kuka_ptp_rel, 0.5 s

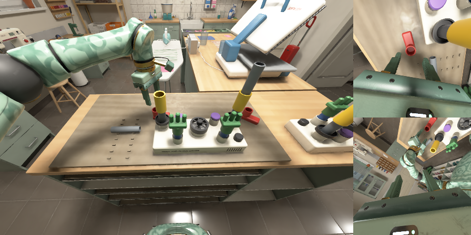R joints 126 24 -67 49 -92 120 -131, 547 -101 471, 3 76 -65, -66 -47 -58, 55. L joints 108 18 -91 73 -117 113 80, 562 81 135, -2 -5 -100, -88 47 -1, 57. Torso joints 293. Base. Camera 165 -2 429, 69 -2 -72, -3 -100 0

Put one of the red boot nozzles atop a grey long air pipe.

R: PTP_REL {A1 -0.01, A2 -0.05, A3 -0.02, A4 -0.06, A5 -0.01, A6 -0.01, A7 -0.02}
L: PTP_REL {A1 -3.15, A2 -0.51, A3 -0.76, A4 1.19, A5 -4.37, A6 -0.94, A7 1.00}
